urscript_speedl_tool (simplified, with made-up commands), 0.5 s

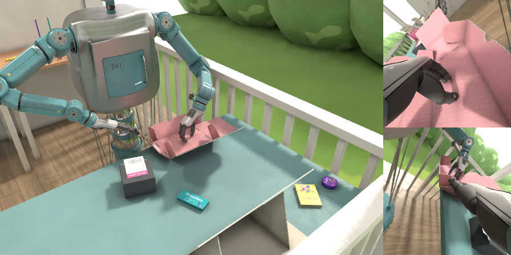R -347 802 1127, 13 99 3, 97 -14 21, 28, tips 55 104 74, 28 143 98, 4 151 104. L -31 849 1222, -3 100 -4, 64 5 77, 37, tips 15 -20 124, 21 -72 125, 4 -72 125. Base. Camera 1628, -1 55 84, 100 2 0

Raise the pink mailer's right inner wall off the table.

right: speedl(in_tool([-0.039, 0.168, -0.012, -0.07, 0.04, -0.29]), a=5)
right: rq_move(176)
right: set_thumb([0.000, 0.000, 0.000])
right: set_index([0.000, 0.003, -0.006])
right: set_middle([0.000, 0.000, 0.000])
left: speedl(in_tool([0.000, 0.000, 0.000, 0.00, 0.00, 0.00]), a=5)
left: rq_move(130)
left: set_thumb([0.000, -0.002, 0.000])
left: set_index([0.000, 0.000, 0.000])
left: set_middle([0.000, 0.000, 0.000])
set_base([0.000, 0.000, 0.000])
